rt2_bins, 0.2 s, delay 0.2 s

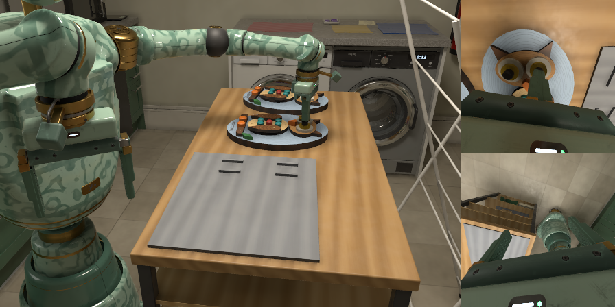R 480 -285 267, 1 0 -100, -65 -76 -1, 110. L 493 581 76, 2 0 -100, 8 -100 1, 0. Base. Camera 912 -631 594, -44 77 -45, 87 49 -2

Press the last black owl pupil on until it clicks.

0 128 128 128 128 128 128 0 128 128 149 128 129 128 255 128 128 128
